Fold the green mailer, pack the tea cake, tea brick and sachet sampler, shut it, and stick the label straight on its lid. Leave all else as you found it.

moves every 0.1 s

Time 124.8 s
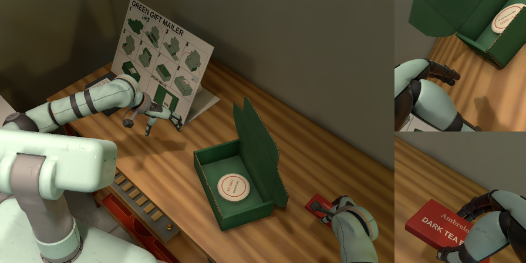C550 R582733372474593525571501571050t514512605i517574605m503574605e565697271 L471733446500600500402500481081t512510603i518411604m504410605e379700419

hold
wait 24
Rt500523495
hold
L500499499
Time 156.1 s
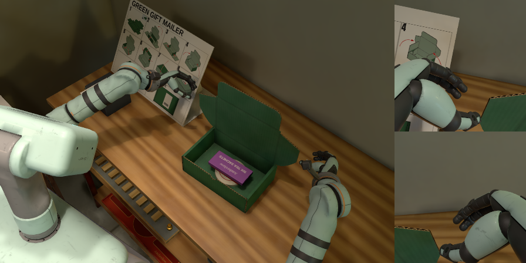C550 R571716403460557572587500549032t513517605i518562605m503561605e533729306 L493716470577557471465500406032t513483604i518438605m504438605e387717431

R481498516 L518498486
R481497516e493503516 L518498485
R481498516e492503516 L518498485
R483499514e493502514 L516498487
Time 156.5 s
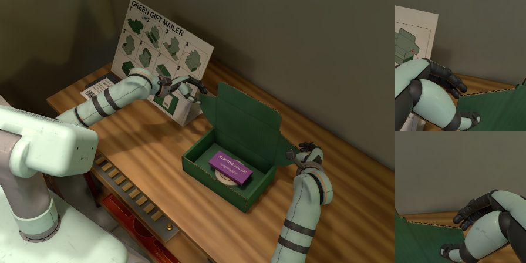C550 R563716411460557572587500549032t513517605i518562605m503561605e531731312 L502716464577557471465500406032t513483604i518438605m504438605e394718430

R489498508 L510498492
hold
hold
R499498499
Rt500503500i500497500m500497500 L499499499t500497500i500502500m500502500
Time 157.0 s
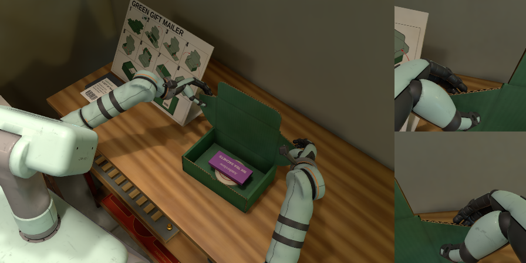C550 R560716413460557572587500549032t513517605i518561605m503561605e529731314 L504716462577557471465500406032t513483604i518438605m504438605e396718429

Rt500506500i500495500m500495500 Lt500495500i500504500m500504500
Rm500495500 Lm500504500
Rt500505500i500495500m500495500 Lt500496500i500504500m500504500
Rt500505500i500495500m500495500 Lt499496500i500504500m500504500
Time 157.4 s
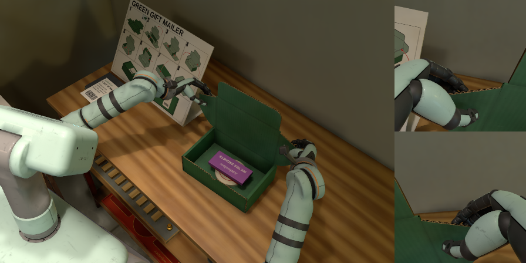C550 R560716413460557572587500549020t513523605i518556605m503555605e529731314 L504716462577557471465500406022t513477604i518443605m504443605e396718429

Rt500504500i500495500m500495500 Lt499496500m500504500
Rt500505500i500495500m500495500 Lt500496500i500504500m500504500
Rt500505500i500495500m500495500 Lt500496500i500504500m500504500
Rt500505500i500495500m500495500 Lt500496500i500504500m500504500
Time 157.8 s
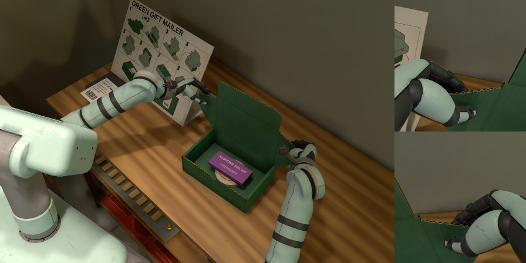C550 R560716413460557572587500549009t513528605i518550605m503550606e529731314 L504716462577557471465500406013t513473605i518448605m504448605e396718429

Rt500505500i500495500m500494500 Lt500496500i500504500m500504500
Rt500505500i500495500m500494500 Lt500496500i500504500m500504500
Rt500505500i500494500m500500499 Lt500496500i500504500m500504500
Rt500507498i500496499m500497498 Lt500495500i500504500m500505500
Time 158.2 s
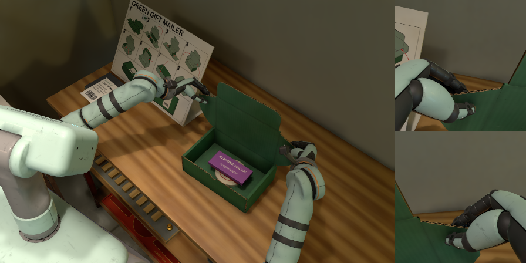C550 R560716413460557572587500549002t513532605i518545606m503547606e529731314 L504716462577557471465500406004t513469605i518452605m504452605e396718429

Rt502517493i499490495m501493496 Lt500498500i500504500m500505500
Rt503527486i498483490m501488494 Lt500500499i500505500m500499500
Rt504529484i498483489 Lt500498499m500501499
Rt504529484i498482490m500487494 Lt501486495i499506497m500505497
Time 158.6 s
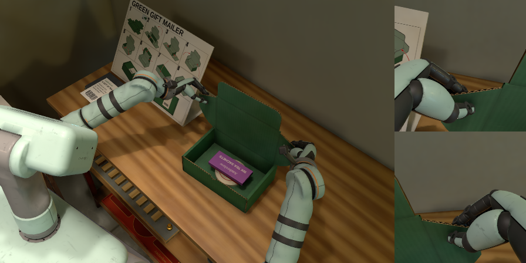C550 R560716414460557572587500549000t512535604i518543605m504546605e529731314 L504716462577557471465500406002t513469605i518456606m504453605e396718429

Lt503475490i499512494m500509496
R499498498500502500500t505527485m501486493 L498498498500499500500t504469484i499517490m500512494
R496499496499510500500 L497499495500490500500
R492499494500520500500 L496499491500480501500t504472485
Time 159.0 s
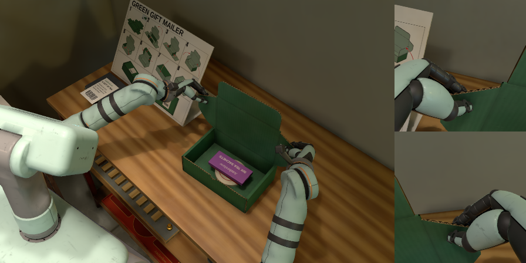C550 R560716413468558575592500539000t513535604i518543605m508546606e528732314 L504716461579558479475500403000t511465604i517457605m501453605e397720428

R489499493500524500500 L495499488500475501500
R487499494500525500500 L496500486500474500500t506472485
R484499496500526500500 L499500485500475500500
R481499498500525500500m496485491e468510521 L501500482500475500500i500516491m504514493e531513473
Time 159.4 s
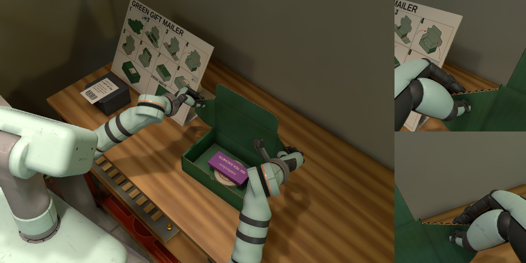C550 R556716410499558582600500501000t511536603i518544605m508547606e515740320 L502716456581558510513500401000t510464604i516456605m500452606e405729417

R476499502500524500500e477504519 L505500477500475500500e533508475
R473500504500522500500t507525487m497483491e477502520 L508501474500477500500e535505472
R473503503500517500500 L507502475500483500500t504475486i499520489m500512493
R475506500500510500500i498480489m500486492 L503504476500489500500
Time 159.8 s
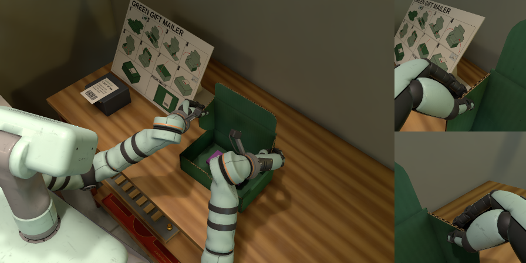C550 R547717410523557579596500472000t514534604i518544605m504543605e504742327 L503717448574558534542500409000t515465604i518454605m507454605e417732405

R479510494500504500500t506527485m501489494 L498509477500495500500
R483514489 L493512479i498519491
R484516489 L492515480499502500500
R485518489499497501500t501528485i498480490m496486492e496509480 L492517482499503500500e483511494
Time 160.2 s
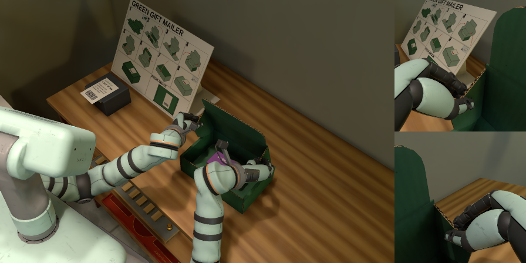C550 R540722404526556578595499469000t516534604i518545605m508545606e497746323 L498722440573557538545501411000t516464604i519453606m508453606e415738398

R488521490501496501500 L493520484500505499500
R490523492503494500500 L495522487500506497500
R492525493504493500500 L495523488500506496500t500475487i497521490m496513493
R493526494504493501500i498479489m499487493 L496524490501507496500
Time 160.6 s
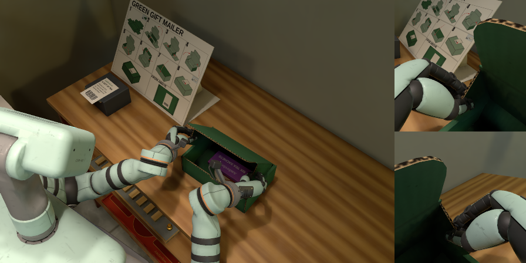C550 R536731399523551583597499474000t516534604i518546606m505545606e497749309 L494731436578552535540501409000t515464604i519452606m505454605e405742397

R494526495504491501500e512501466 L497525492501509496500
R494525496503490500500i498479489m500489493e517498466 L497524494500511496500m501510495e471505502
R496519497502491501500t501528485m503493496 L498519495499509497500e479505497
R497511499502494502500 L499511496499506498500e488504497
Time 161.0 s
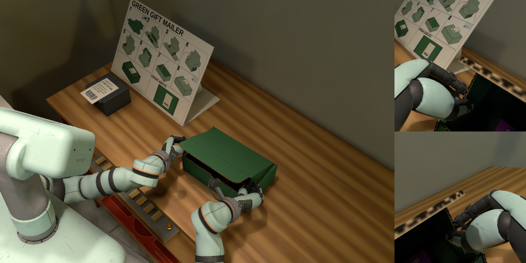C550 R534739397515547587599499483000t517534604i518547606m503544605e502749296 L492739434584547528531501405000t515466604i519451606m503454605e394745398

R498506500501496502500t500528485m502491495 L501506497
Rt498528486i498476488m501490495 Lt500473486i496525487
hold
hold
R498501502t498515494i499488495m500495498 L501502498t499486495i498513495m500505498
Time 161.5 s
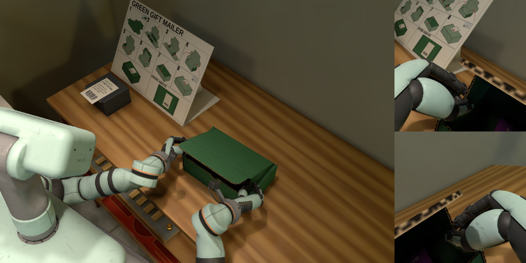C550 R534740397515546587599499484000t518534604i518547606m504544605e502749295 L492740434584546528531501405001t515466604i519451606m504454605e393745397

R498499502499498501500t500501500i500501500m499500500 L502501498498502501500t501500500i501500500m500500501
R498498502498498501500t500499500m500501500 L502500498t500501500i500499500m500499500
R499498502t500499500i500502500m500502500 L502499498498502501500t500501500i500498500m500498500
R499498501499499501500t500498500i500501500m500503500 L502498499t500501500i499498500m500497500
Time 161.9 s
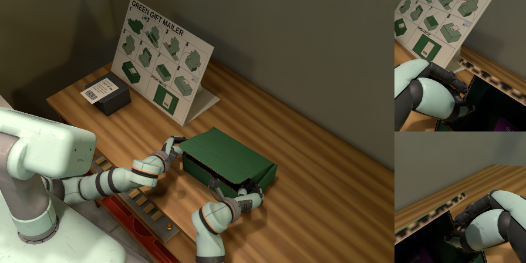C550 R534739398514548587599499485003t517532605i518550606m503546605e502749296 L493740433584548527530500405005t515468605i520449607m504453605e394746397

R499498501t500498500i500502500m500503500 L501498499t500502500i500498500m500497500
R499498501t498493500i500505499m500507500 L500498499500500500500t499506500i499496499m500494500
Rt497494500 Li499498498
R499499500500500500500t497496500i500503498 Lt498505500i498499498
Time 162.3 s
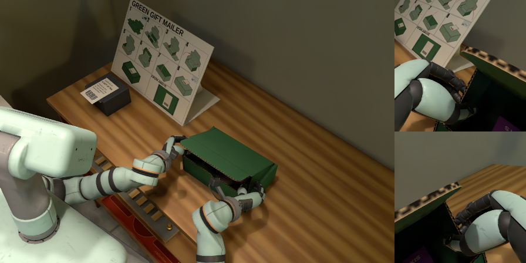C550 R534739398513548586599500485014t516527605i518555606m503552605e502749296 L493739433584548526530500405014t514472605i519445606m504447605e394746397

Rt497498500
Li498501499
R497498498t499497500i500501500m500503500 L498498497t499503500i499499500m500498500
R490495488t499492500i500506501m500508500 L490495488t500509500i500493501m500492500
